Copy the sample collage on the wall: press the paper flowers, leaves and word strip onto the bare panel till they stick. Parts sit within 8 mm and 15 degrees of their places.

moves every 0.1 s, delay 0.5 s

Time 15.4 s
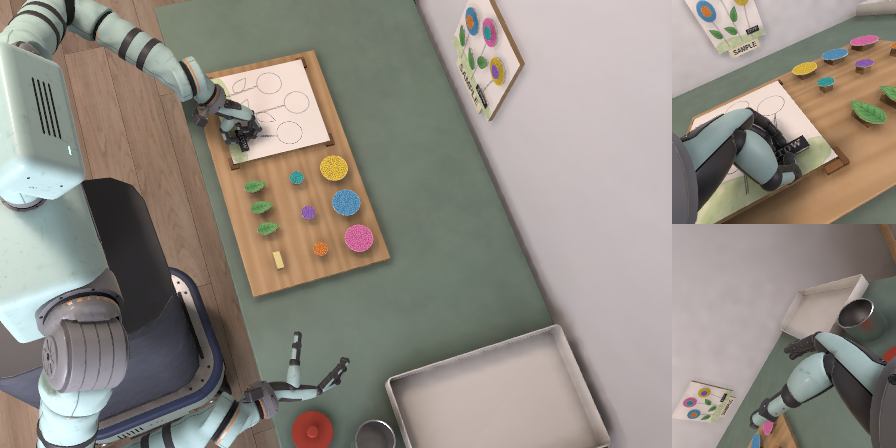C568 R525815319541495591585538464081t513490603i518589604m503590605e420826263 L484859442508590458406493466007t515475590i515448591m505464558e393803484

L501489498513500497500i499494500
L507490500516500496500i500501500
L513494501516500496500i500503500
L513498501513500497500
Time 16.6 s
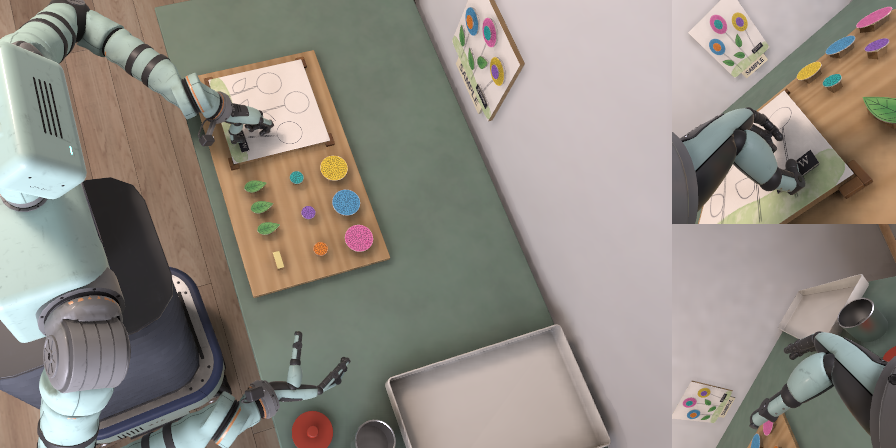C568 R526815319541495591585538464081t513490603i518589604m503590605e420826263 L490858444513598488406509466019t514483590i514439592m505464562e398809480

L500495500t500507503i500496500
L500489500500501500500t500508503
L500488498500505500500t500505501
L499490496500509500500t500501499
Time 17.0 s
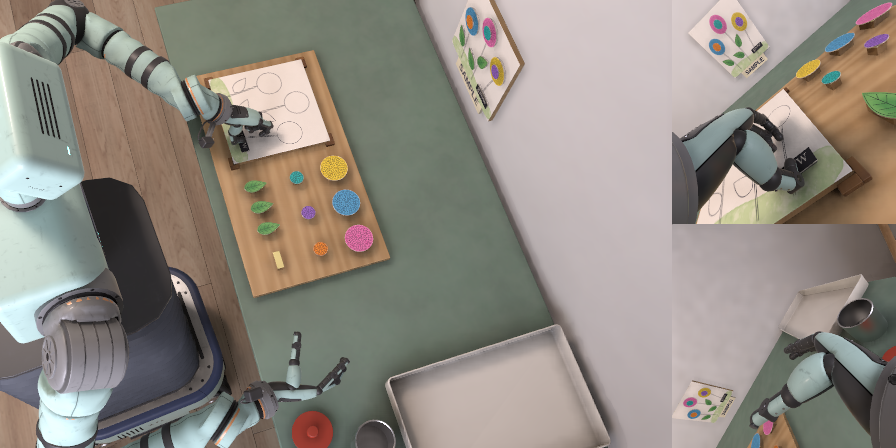C568 R525815319541495591585538464081t513490603i518589604m503590605e420826263 L490858444514598489407509466018t513482589i514439592m505464562e398810479

L498491494500513501500t500499499e506482510
L499491491500516501500
L500492490500517501500
L500493489499518502500
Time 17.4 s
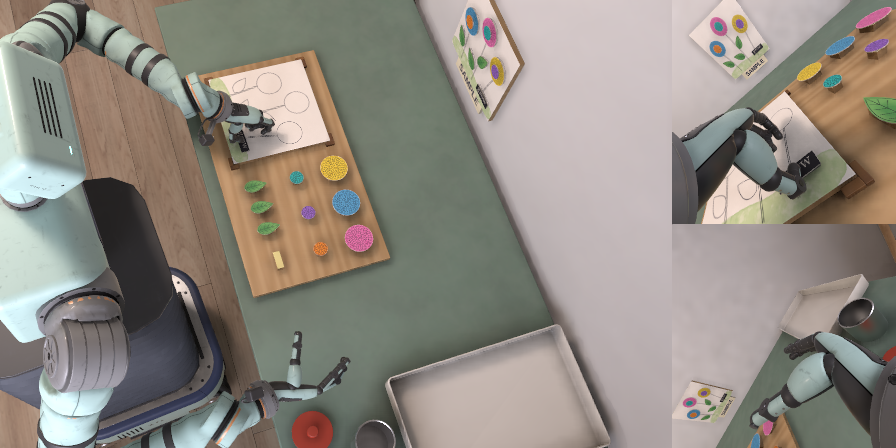C568 R526815319541495591585538464081t513490603i518589604m503590605e420826263 L490855444513598488405509469027t513488592i514435592m505464562e399808481

L499494488499518502500
L499495488500518501500
L499496488500518501500
L499497487499518502500
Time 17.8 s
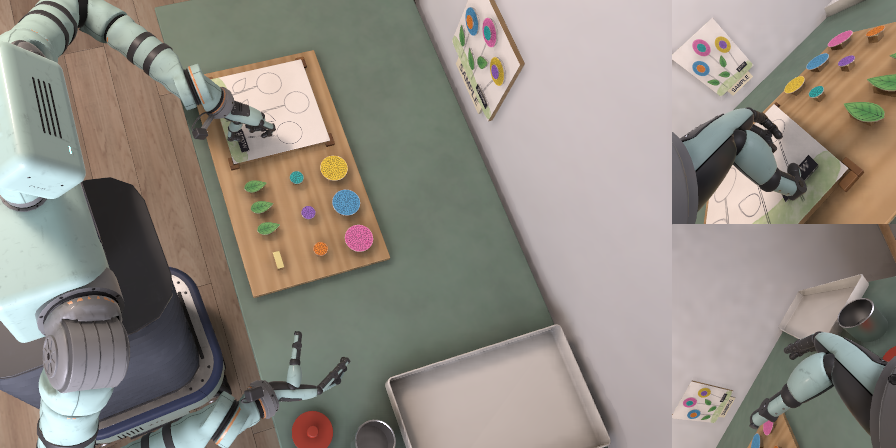C568 R525815319541495591585538464081t513490603i518589604m503590605e420826263 L490852440509599486401508491026t513487591i514435592m505464562e401801485

L500498487499517502500
L500497488500517501500
L500497488500518501500
L500498487500518501500
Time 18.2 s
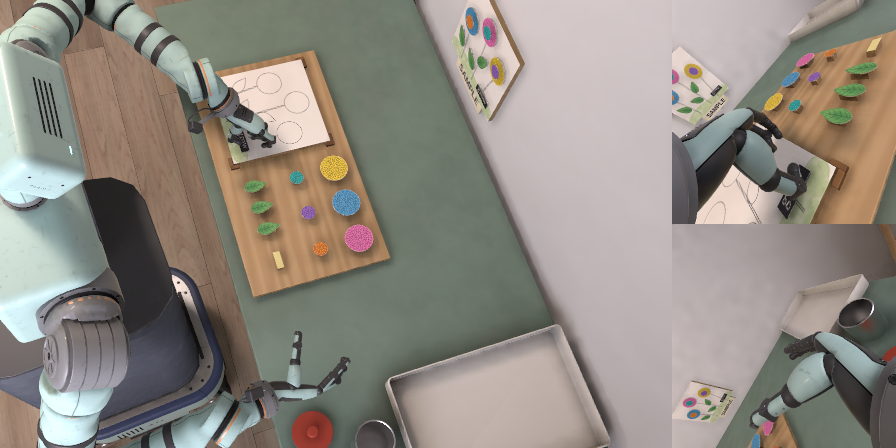C568 R526815319541495591585538464081t513490603i518589604m503590605e420826263 L490851435503599484402506519026t513487591i514435592m505464562e406794487

L499499487500517502500
L499500487500517502500
L499501488500518501500
L499501488500518501500
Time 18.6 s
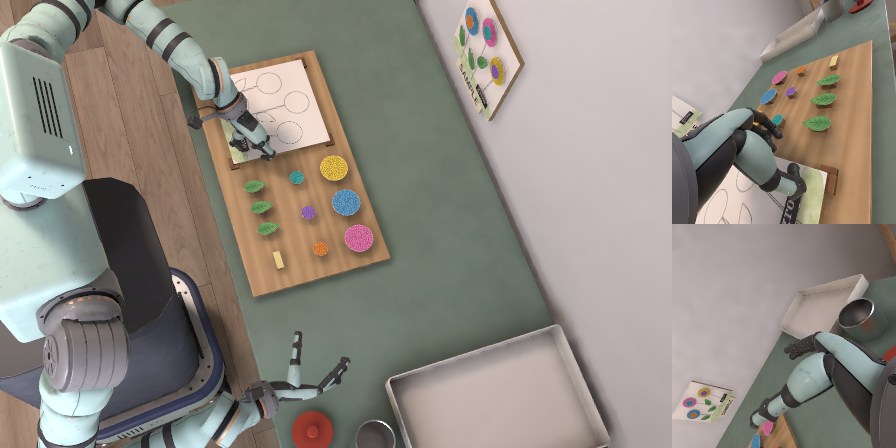C568 R526815319541495591585538464081t513490603i518589604m503590605e420826263 L490850429496599484411504545026t513487591i514435592m505464562e413790488

L499502488500518502500
L499502487500518502500
L499503487500517501500
L500504489500517501500
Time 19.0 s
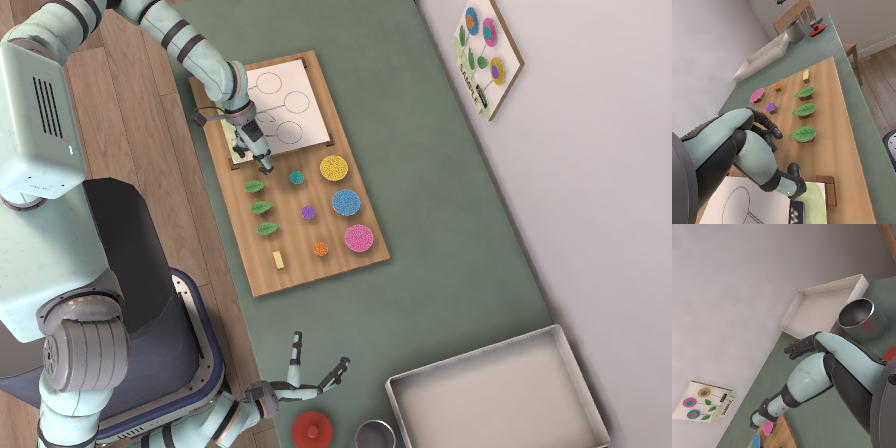C568 R526815319541495591585538464081t513490603i518589604m503590605e420826263 L491851424490599486426502567026t513487591i514435592m505464562e421789486

L500504491500515501500
L499504492500513501500
L499504495500510501500
L499503497500507500500
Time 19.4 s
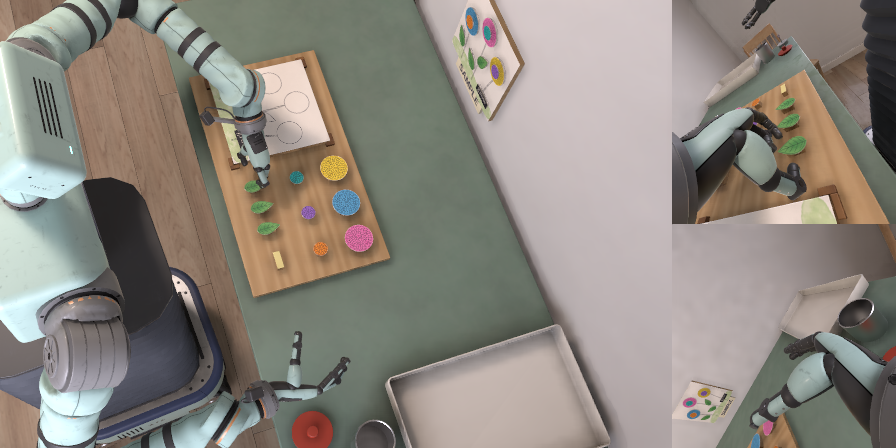C568 R526815319541495591585538464081t513490603i518589604m503590605e420826263 L491853418484598489447501585026t513487591i514435592m505464562e428791482

hold
hold
hold
L500504501501501500500t500495500i500506500
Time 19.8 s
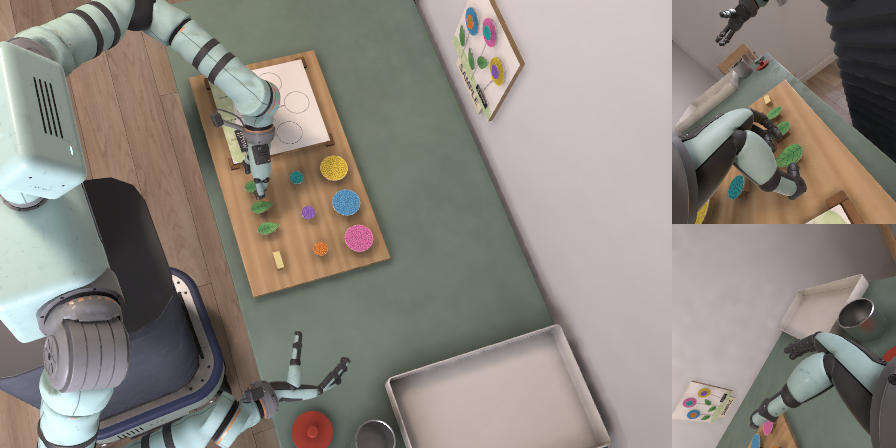C568 R526815319541495591585538464081t513490603i518589604m503590605e420826263 L491855415481598493465500594026t513487591i514435592m505464562e434794477

L501508501501502500500t501489500i501510500
L501506500t500497499i500502499
L500503500t500499499i500501499m500500498
L499501500500500500500t500502500i500504500m500500501
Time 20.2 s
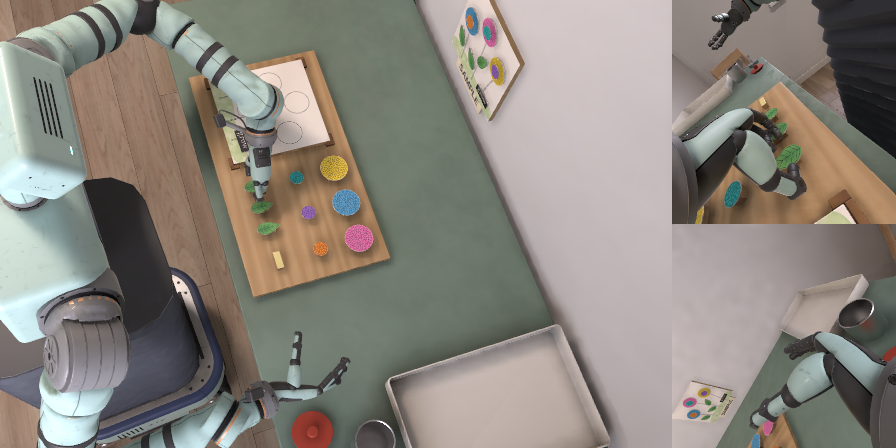C568 R526815319541495591585538464081t513490603i518589604m503590605e420826263 L491856415481598493468500595026t513487591i514435592m505464562e434794477

Lt500499500i500504500m500500501
Lt501496500i501504500
Li500499500
Lt501500500i500501500
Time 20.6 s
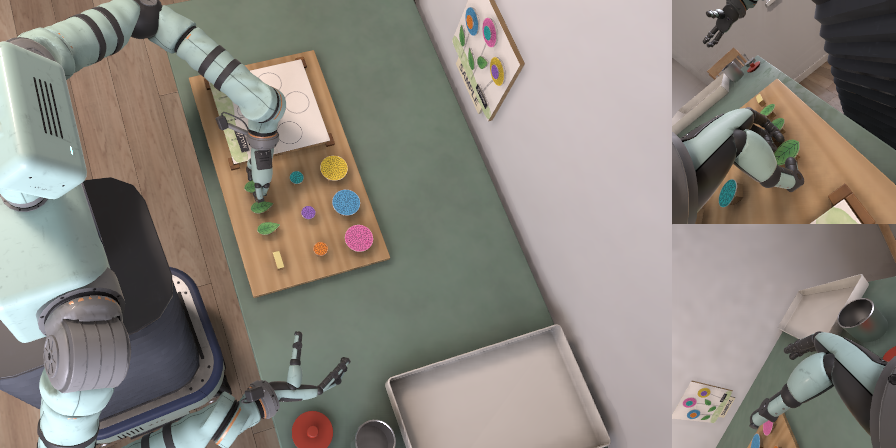C568 R526815319541495591585538464081t513490603i518589604m503590605e420826263 L491859415480598494470499595017t514481590i514440591m505464561e435796475

Lt500499499i500503499m500500499
Lm500500497
Lt500498499
Lm500500497
L499498500
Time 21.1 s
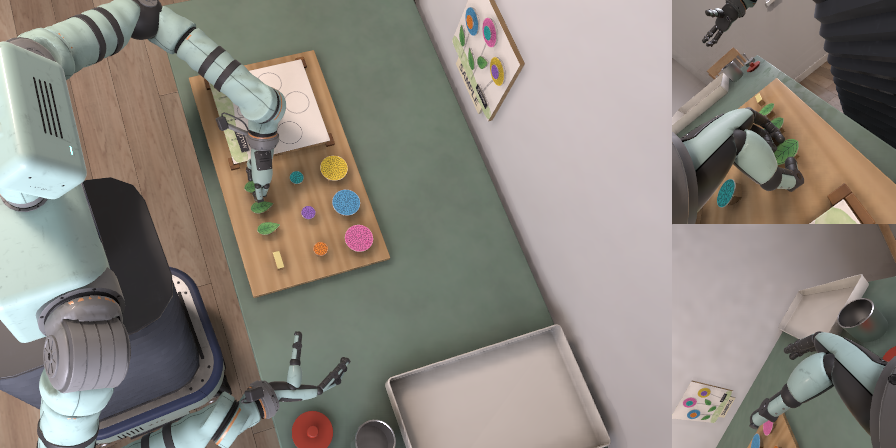C568 R526815319541495591585538464081t513490603i518589604m503590605e420826263 L491859415480598494470500595014t514480591i514443591m505464562e435796475

Lm500500498
L499498500
hold
L499497500
L499496500
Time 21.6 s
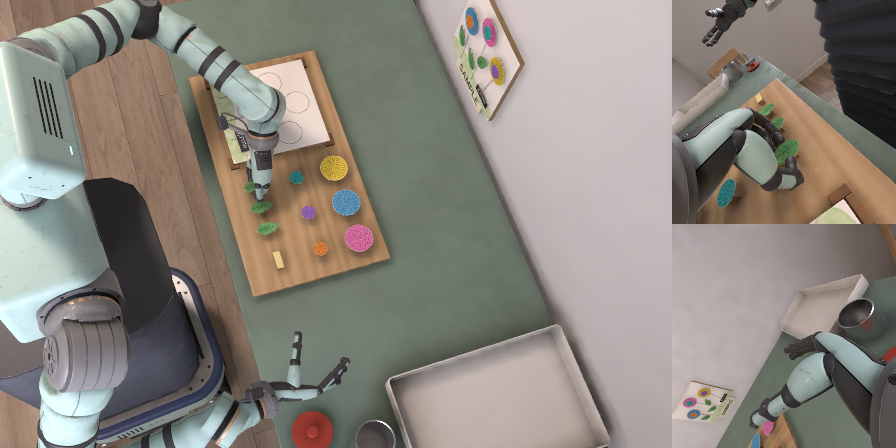C568 R526815319541495591585538464081t513490603i518589604m503590605e420826263 L491859415480598494470500595013t514479590i514444591m505464558e435796475

L499495500
L499491500
L499489500
L499492500
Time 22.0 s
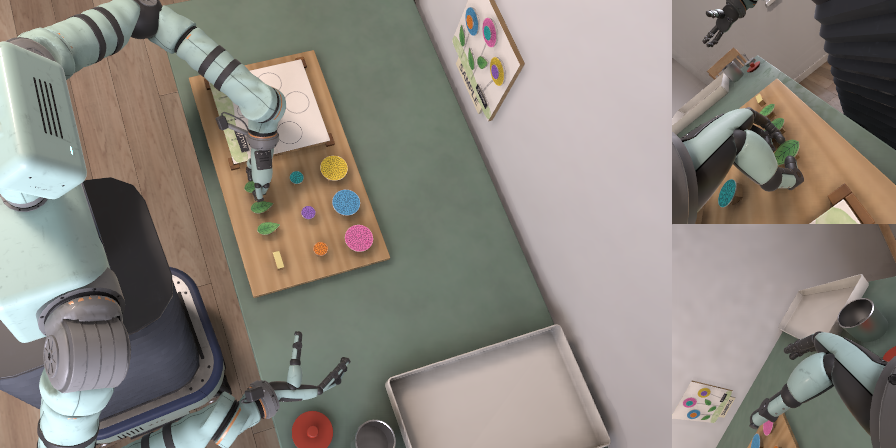C568 R526815319541495591585538464081t513490603i518589604m503590605e420826263 L491858415480598494470500595013t514479590i514445591m505464557e435796476

hold
hold
hold
L499497503500498500500
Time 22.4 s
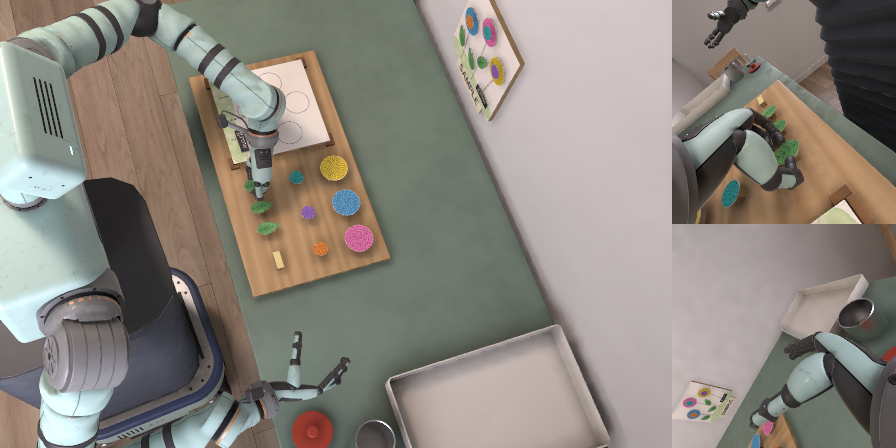C568 R526815319541495591585538464081t513490603i518589604m503590605e420826263 L491856415480598494470499595013t514479590i514445591m505464557e435794477

L498495507499496500500t499499500
L497494512499494500500
L497494516500491500500t499500500
L497495520500489500500
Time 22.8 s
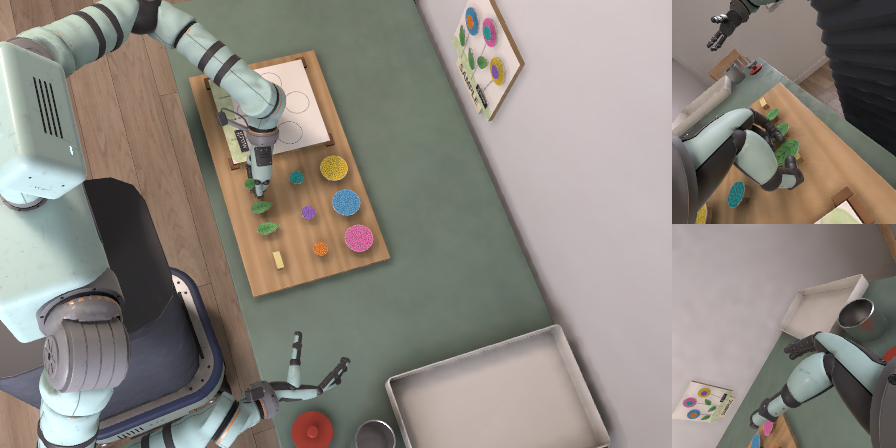C568 R526815319541495591585538464081t513490603i518589604m503590605e420826263 L491855415480598494470499595013t514479590i514444591m505464557e435794477

L497495522500488500500m500500501
L497496524500487500500
L496496524500487500500
L496497524501487500500
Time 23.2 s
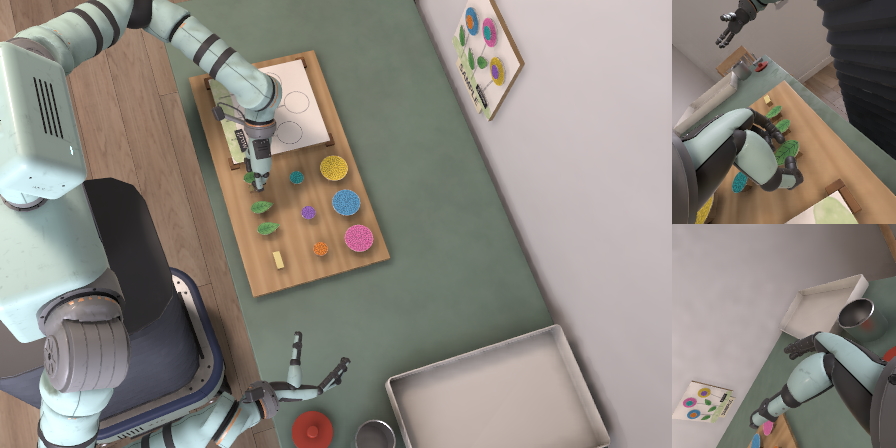C568 R526815319541495591585538464081t513490603i518589604m503590605e420825263 L490853420481598492460500592013t514479590i514445591m505464557e431792480

L497498524501487500500
L496499524500487500500e483491509
L496499523500488499500
L497499523500488499500
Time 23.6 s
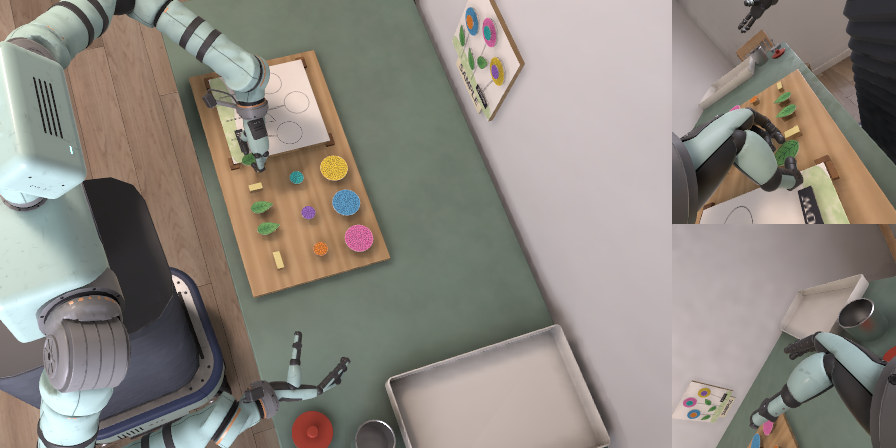C568 R526815319541495591585538464081t513490603i518589604m503590605e420825263 L489851430483598488443500582013t514480590i515445591m505464558e422789485

L497500524501487500500
L496500524501487500500
L496501523500487500500
L496502523500487500500
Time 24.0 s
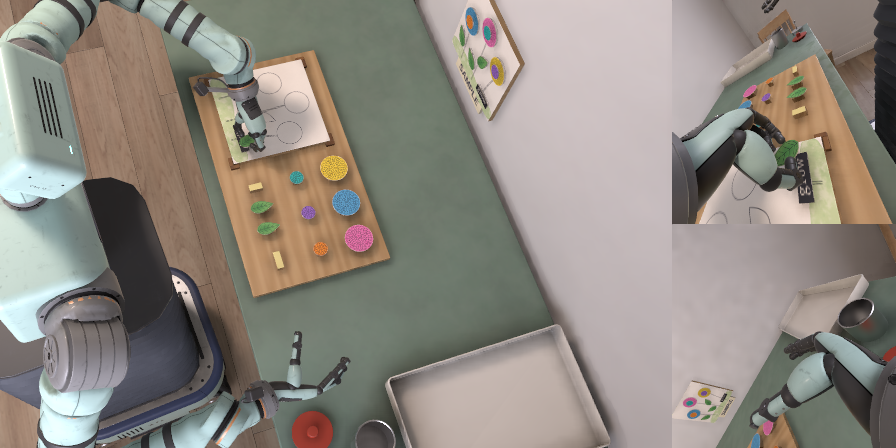C568 R526815319541495591585538464081t513490603i518589604m503590605e420826263 L487851441486598486428500570013t514480590i515445591m505464558e414785489

L496503523501488499500
L497504520501489499500
L498505516500490500500
L498504512500492500500
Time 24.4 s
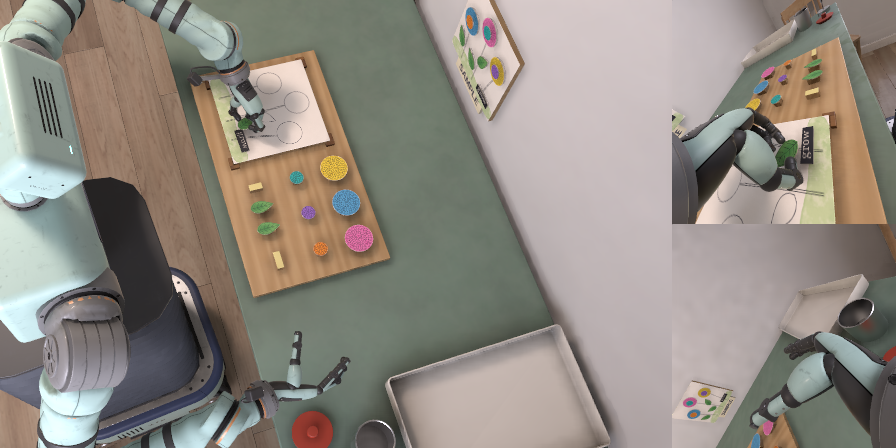C568 R525815319541495591585538464081t513490603i518589604m503590605e420826263 L485852451489598483416500554013t514480590i515445591m505464558e407783491

L498503508501495500500
L498501503501498500500
L499499500
hold
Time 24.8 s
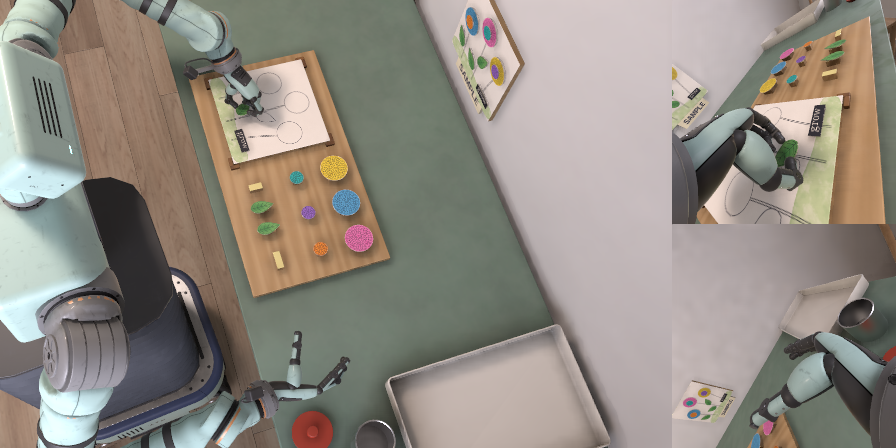C568 R525815319541495591585538464081t513490603i518589604m503590605e420826263 L484854460492598482408500538013t514480590i515445591m505464558e402781492

hold
hold
hold
L500498498
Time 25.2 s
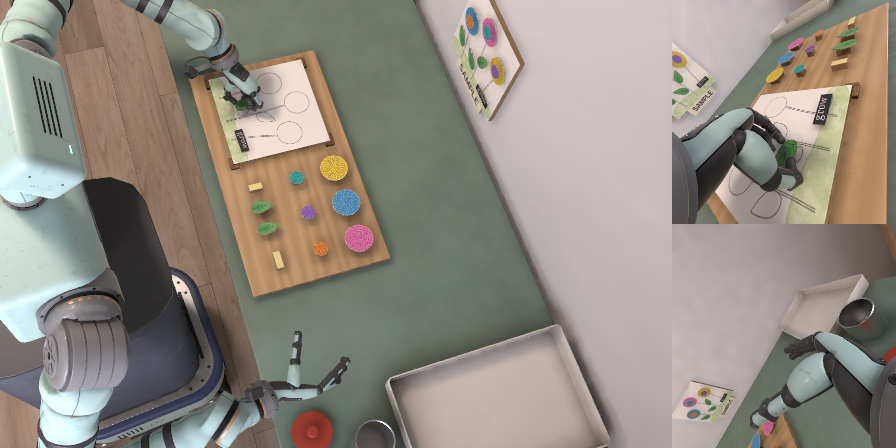C568 R526815319541495591585538464081t513490603i518589604m503590605e420826263 L484856463493598482406499534013t514480590i515445591m505464558e401781492

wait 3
L499500499507498500500
L499501498514496499500t500498500i500502500
L500500498516496498500
L500500498515497498500
L500501499510498499500
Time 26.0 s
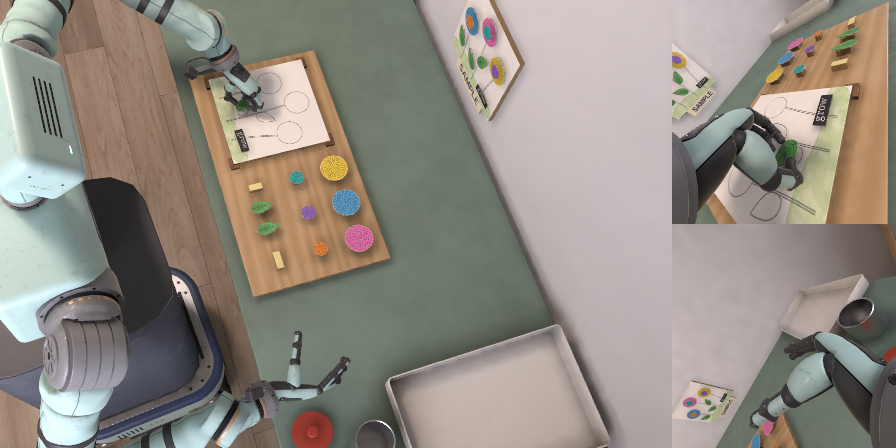C568 R526815319541495591585538464081t513490603i518589604m503590605e420826263 L484856462493598482406500534013t514480590i515445591m505464558e401781492

L500503500
L499504500
L499504500
L499503500
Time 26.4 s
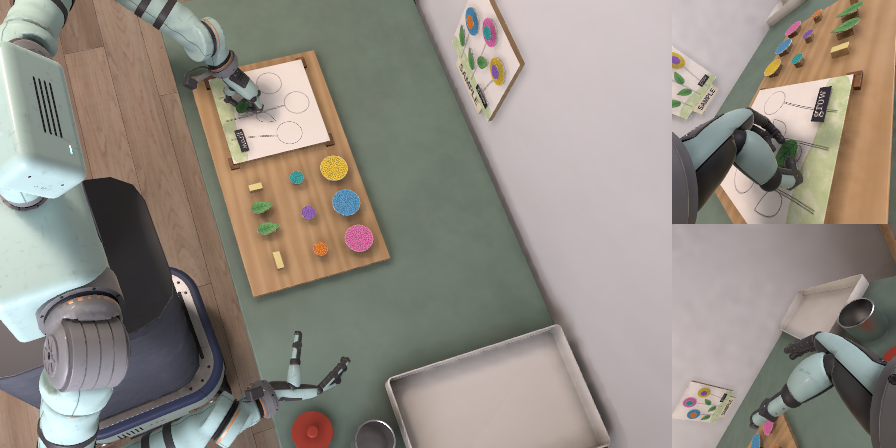C568 R526815319541495591585538464081t513490603i518589604m503590605e420826263 L484857462494600504404493528012t514479591i514445592m505464558e403780492

L499503500
hold
L499503500
hold
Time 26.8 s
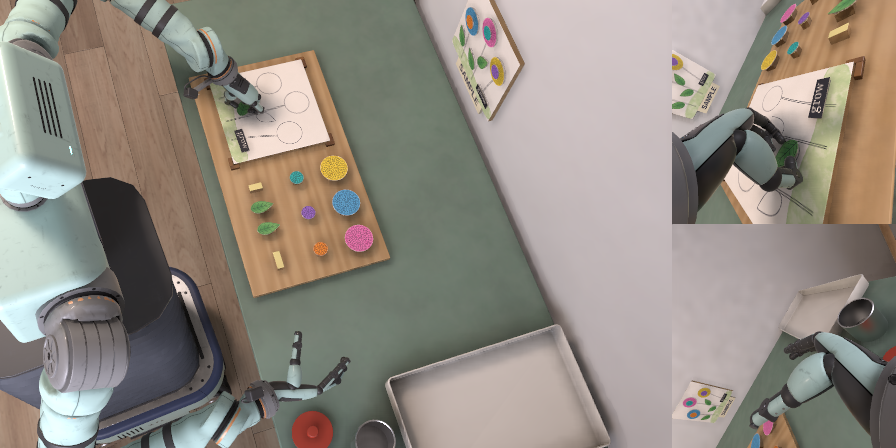C568 R526815319541495591585538464081t513490603i518589604m503590605e420826263 L484859462494600507404492527012t514479591i514445592m505464558e403782491

hold
L500502500i500501500
Lt500499500
L498502500t500501500i500499500
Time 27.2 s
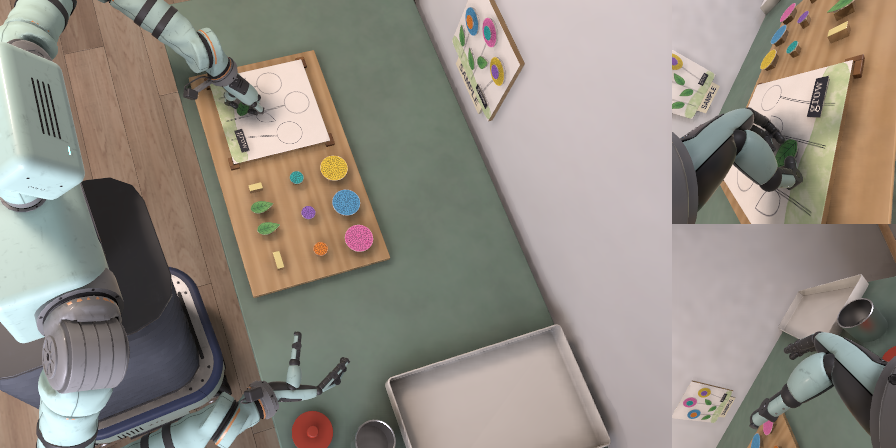C568 R525815319541495591585538464081t513490603i518589604m503590605e420826263 L484859462494600507404493527012t514479591i515445591m505464558e403782491

L498501500t500502500e500498501
L498501500t500503500i500498500e500497501
Lt500504501i500497501
Lt499506500i499492501m500500501
Lt499506500i498489501m500500502
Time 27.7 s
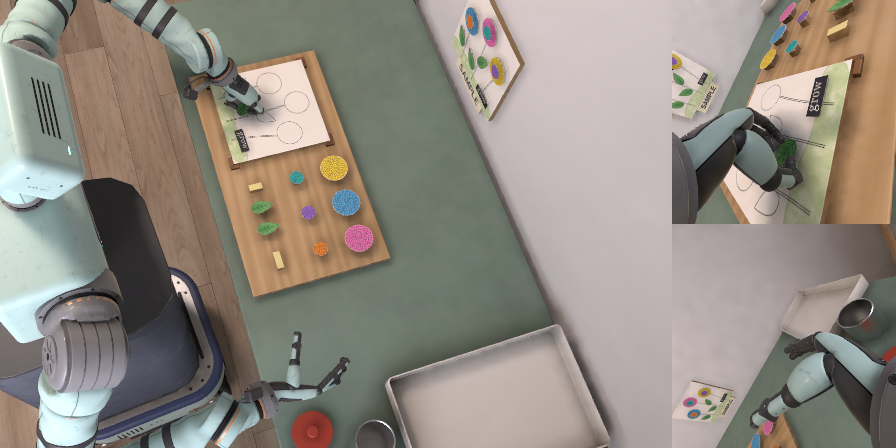C568 R525815319541495591585538464081t513490603i518589604m503590605e420826263 L484859462494600507404493527012t513478590i515444591m505464558e403782491

Lt500504500i498488501m500500503
Li498489501m500500503
L500500500500500500500i498491502
L499494501499500497500
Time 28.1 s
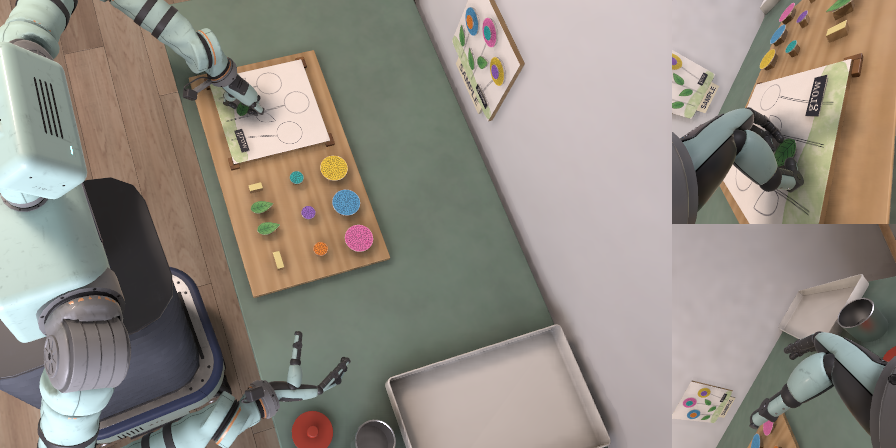C568 R526815319541495591585538464081t513490603i518589604m503590605e420826263 L484859462495600507404493527016t513482591i515443590m505464558e403782492

L500489500498499494500
L507490498498500492500i500502501
L514493496498500492500i501505500
L514498496498500494500i501505500
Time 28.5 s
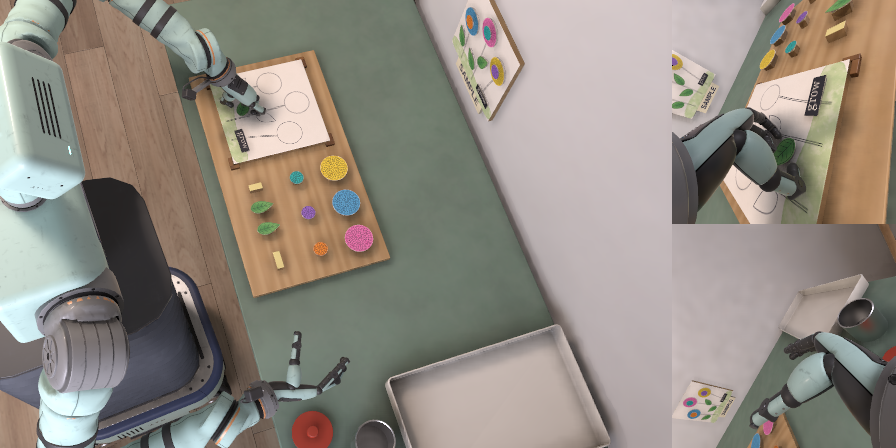C568 R525815319541495591585538464081t513490603i518589604m503590605e420826263 L483859462495600507404493527026t513487591i513434590m505464562e403782492

L510501497498500495500
L505504498
L501506498
L499504500
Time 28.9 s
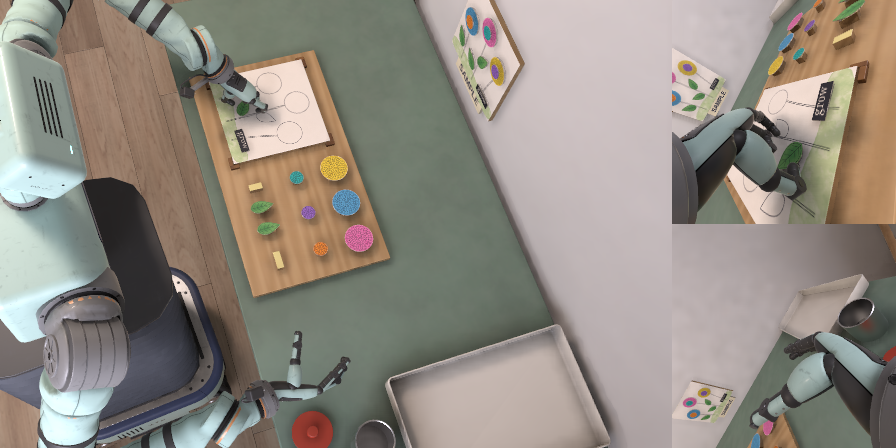C568 R525815319541495591585538464081t513490603i518589604m503590605e420826263 L486856462504600505404503527028t513487591i512430592m505464562e401782492

L499504500t501500500i500501499
hold
hold
hold
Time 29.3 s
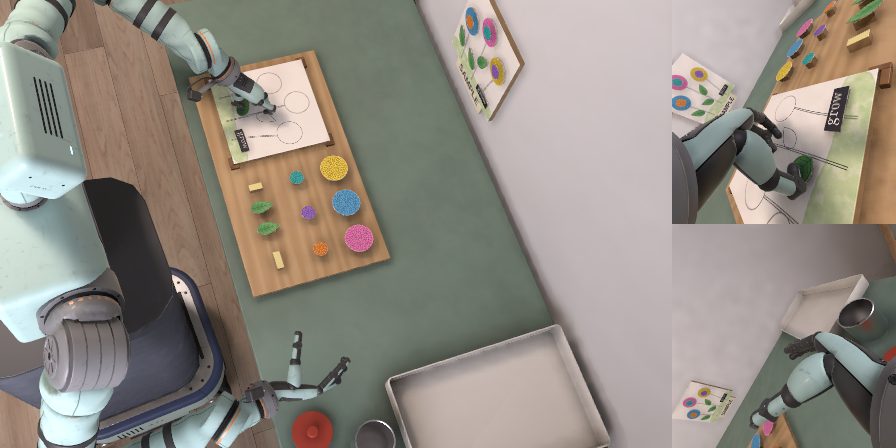C568 R526815319541495591585538464081t513490603i518589604m503590605e420826263 L491858461510599503404509527026t513487591i513434592m505464562e402786491

L499496500
L499489499
L500486493499504500500
L500486484499509502500
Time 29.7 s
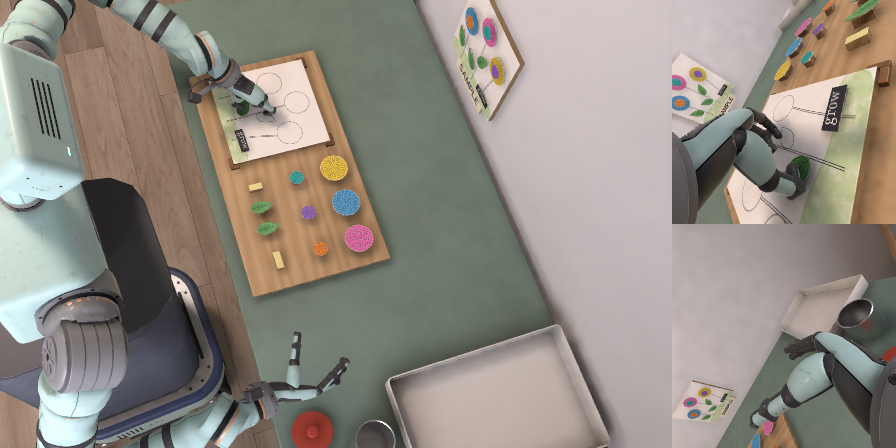C568 R525815319541495591585538464081t513490603i518589604m503590605e420826263 L490858461510599503404509527025t513487590i513435591m505464562e402786491

L500488475498513503500t499500500
L500490468498516504500
L501492465498517505500
L501494465497517505500
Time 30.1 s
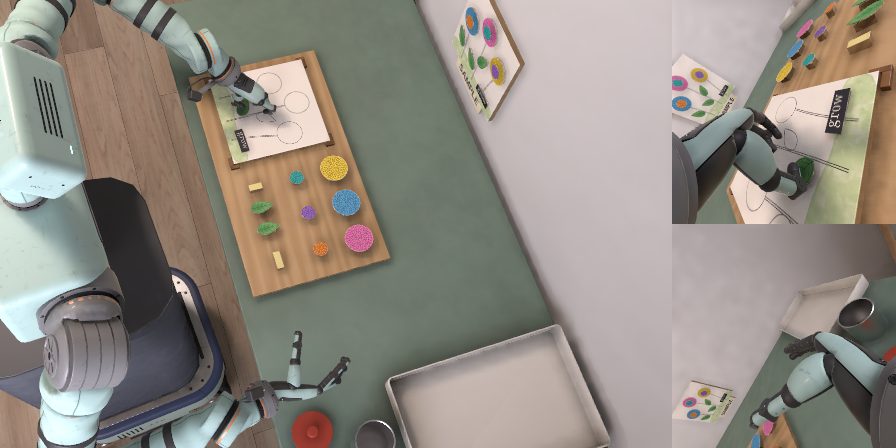C568 R526815319541495591585538464081t513490603i518589604m503590605e420826263 L491855460509600502405508529026t514487590i513435591m505464562e402783491

L500495465497516505500
L500496465498516505500
L500498465498517504500
L501499465497517504500
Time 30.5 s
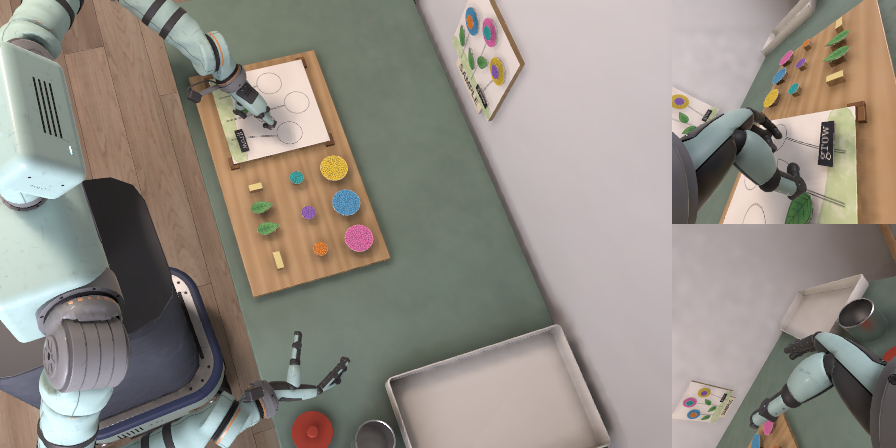C568 R525815319541495591585538464081t513490603i518589604m503590605e420826263 L492851447504600498413504550026t513487590i513435591m505464562e411779491

L501500464497516505500
L501501464498516505500
L501503465498517504500
L501504466498516504500
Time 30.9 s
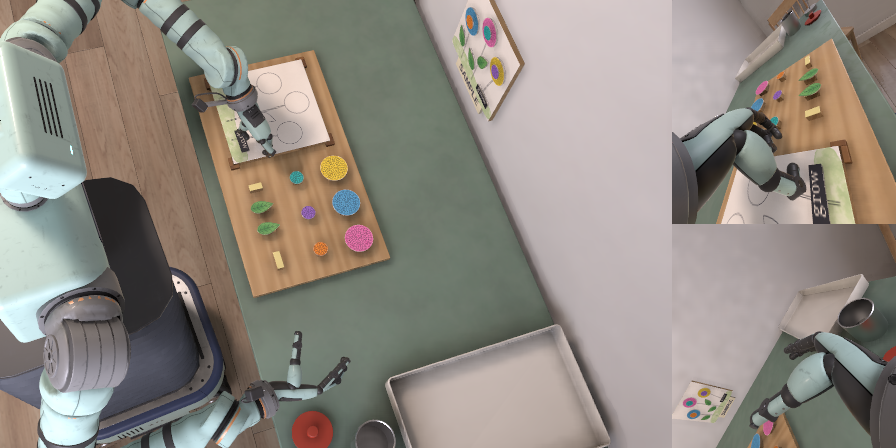C568 R525815319541495591585538464081t513490603i518589604m503590605e420826263 L492850431496600494429501570026t513487590i513435591m505464562e422781488

L500505470498514504500
L499506474498513503500
L500506481499510502500
L500505488499506501500
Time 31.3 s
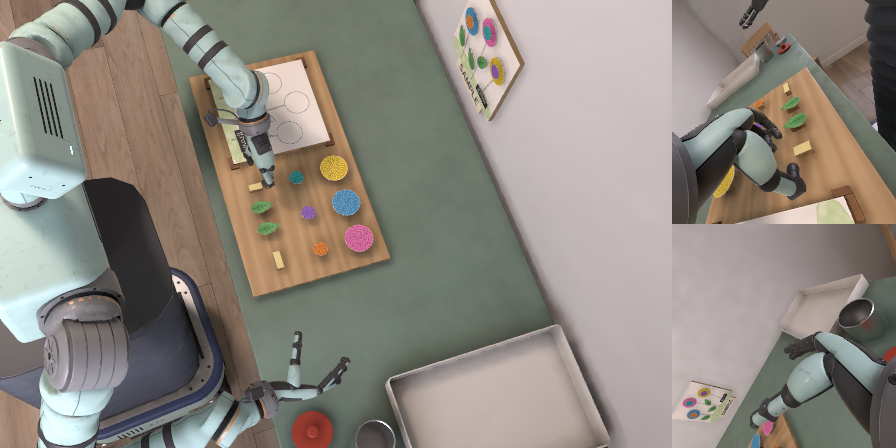C568 R526815319541495591585538464081t513490603i518589604m503590605e420826263 L494851415487599492449500586026t513487590i513435591m505464562e434786481

L499502494499503501500
hold
hold
hold
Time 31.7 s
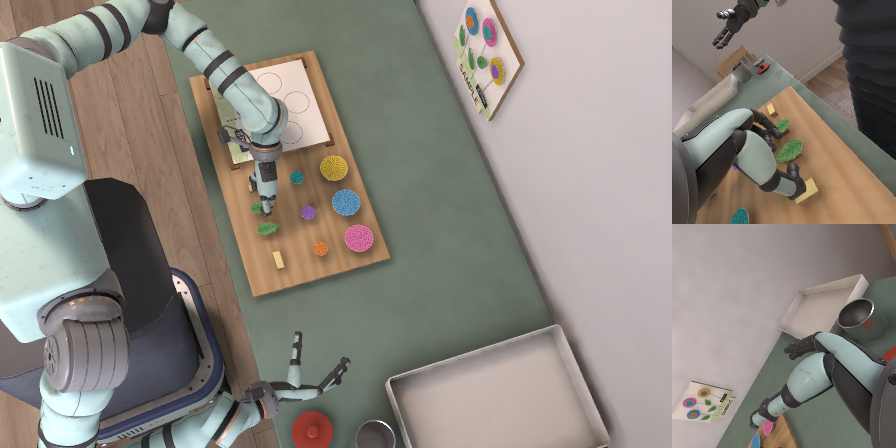C568 R526815319541495591585538464081t513490603i518589604m503590605e420826263 L495855404480598493467500594026t513487590i513435591m505464562e443791472

hold
L499499501
L499499502
hold
L499499501
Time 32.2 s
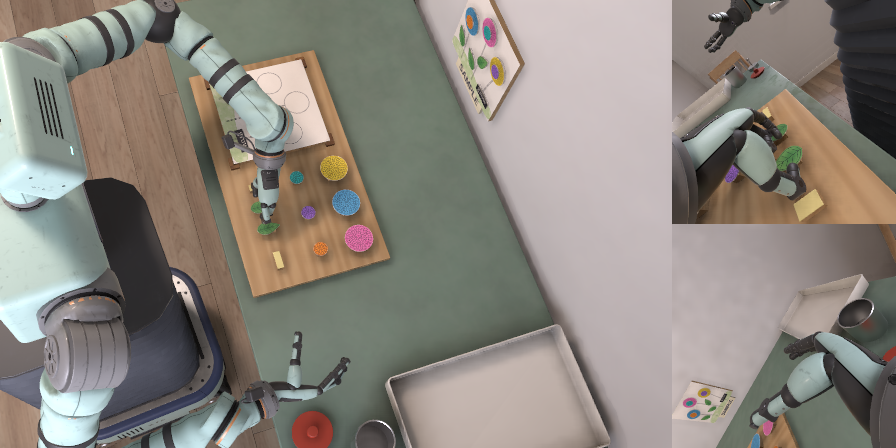C568 R526815319541495591585538464081t513490603i518589604m503590605e420826263 L495855402479598493469501595026t513487590i513435591m505464562e444792471

hold
hold
L500504500t501495500i501505500
L500508500501500499500t501489500i501511500
L500507500t500498500i500501500
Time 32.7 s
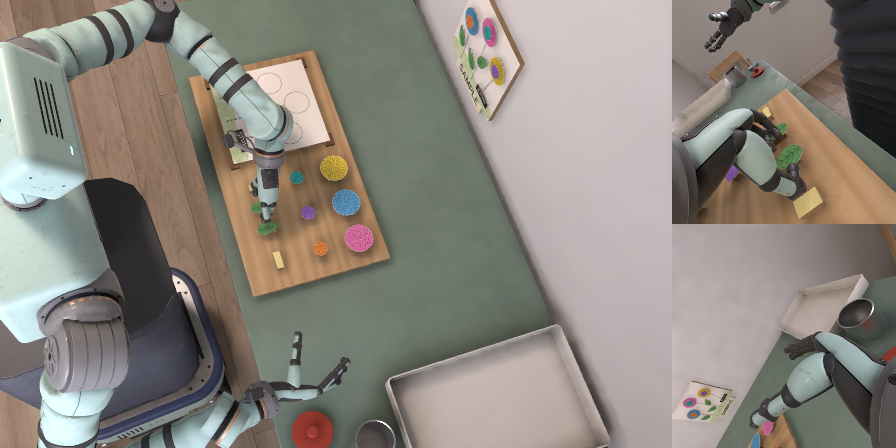C568 R526815319541495591585538464081t513490603i518589604m503590605e420826263 L495856403479598493469501595026t513487590i513435591m505464562e444792471

Lt500499500i500500499m500500498
L499500500t500502500i500504500m500500501
Lt500499500i500504501m500500501
Lt501496500i501504501
Li500502500
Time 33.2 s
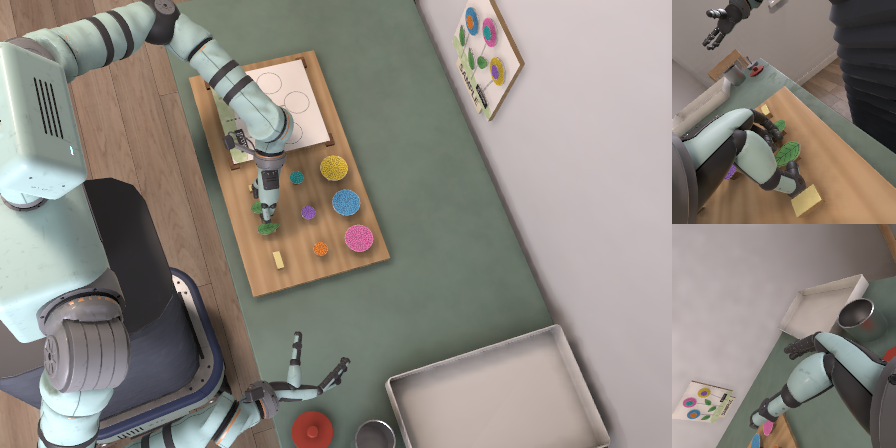C568 R526815319541495591585538464081t513490603i518589604m503590605e420826263 L495859403480598494469500595015t514480591i514441591m505464562e444793470

Lt500498500i500501500
Lt500499499i500503499m500500499
Lm500500497
Lt500498499i501504499
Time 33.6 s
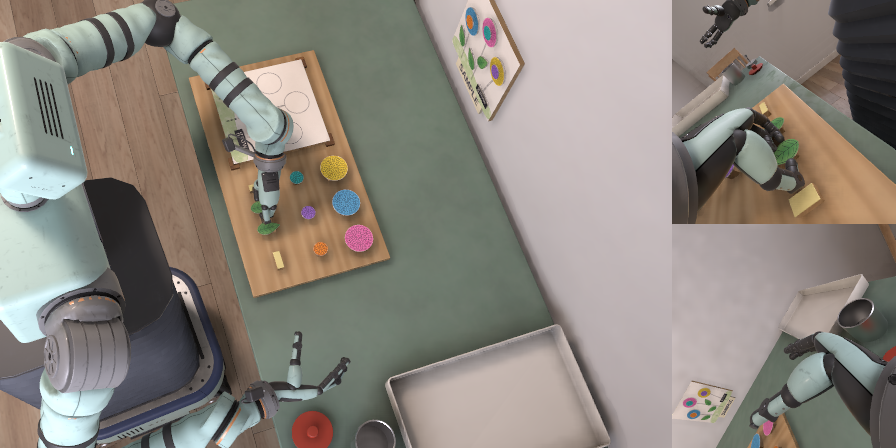C568 R526815319541495591585538464081t513490603i518589604m503590605e420826263 L495859403480598494469500595016t514481591i514443592m505464562e444794470

Lm500500497
hold
L499499500m500500498
L499498500
hold
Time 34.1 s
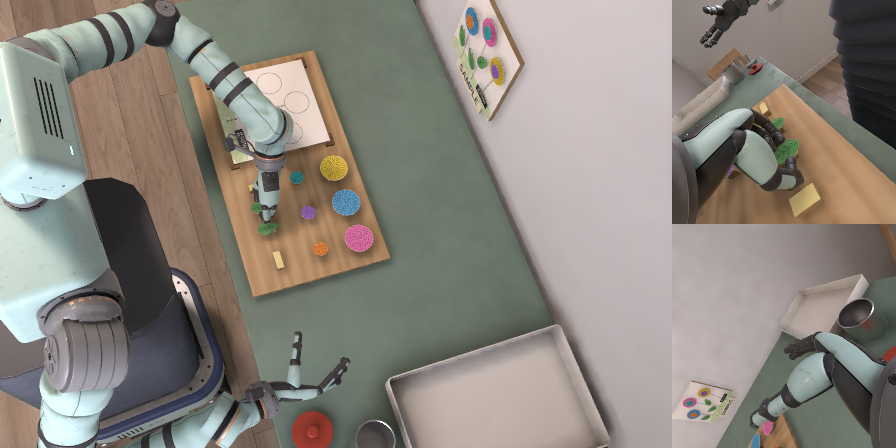C568 R526815319541495591585538464081t513490603i518589604m503590605e420826263 L495859403480598494469500595013t514480590i514444592m505464560e444794470

L499498500
L499496500
L499495500
L499491500
